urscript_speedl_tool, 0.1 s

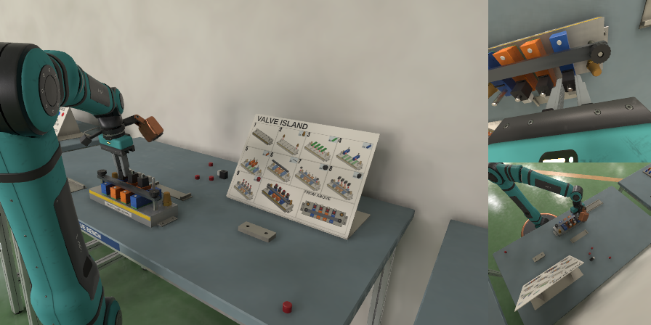R -371 377 1030, 10 99 14, -80 0 59, 21. Camera 469, 1 31 95, 100 -4 0

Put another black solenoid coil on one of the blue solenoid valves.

speedl(in_tool([-0.005, 0.000, -0.019, 0.00, 0.00, 0.00]), a=5)
rq_move(171)
